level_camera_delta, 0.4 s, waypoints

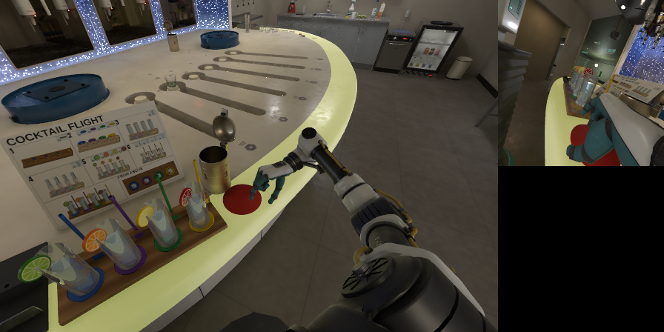R 43 534 438, -40 80 -45, -82 -53 -20, 41, tips 15 8 125, 15 85 125, 6 44 75, -10 40 66, -22 39 59. Base. Head -35 41. Camera 595, 0 67 74, 100 0 0

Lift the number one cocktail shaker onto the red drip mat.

R490493523472523503499t500500500i500500500m500500500r500500500l500500500 B500500500 E501500
